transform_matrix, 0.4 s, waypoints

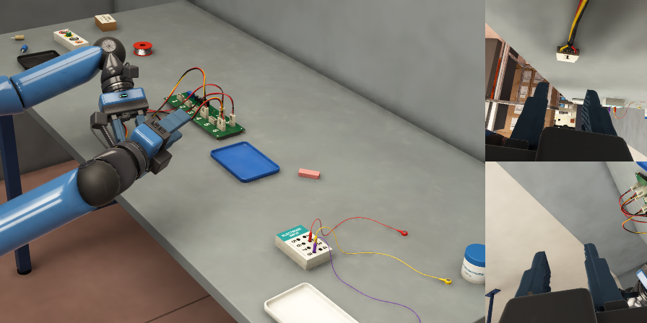R 555 -113 194, 87 50 5, -18 40 -90, 38. L 541 70 58, -5 -78 -62, 99 -10 4, 38. Camera 42 -1247 859, 43 74 -51, 88 -48 4
right matrix: 0.464 -0.182 0.867 0.555 -0.769 0.402 0.496 -0.113 -0.439 -0.897 0.046 0.194; gripper: 0.038
left matrix: 0.089 0.995 -0.052 0.541 0.619 -0.096 -0.779 0.070 -0.780 0.037 -0.625 0.058; gripper: 0.038

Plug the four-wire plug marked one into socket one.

right matrix: 0.463 -0.184 0.867 0.555 -0.769 0.403 0.496 -0.113 -0.440 -0.897 0.045 0.194
left matrix: 0.050 0.997 -0.061 0.536 0.603 -0.079 -0.794 0.069 -0.796 0.002 -0.605 0.035
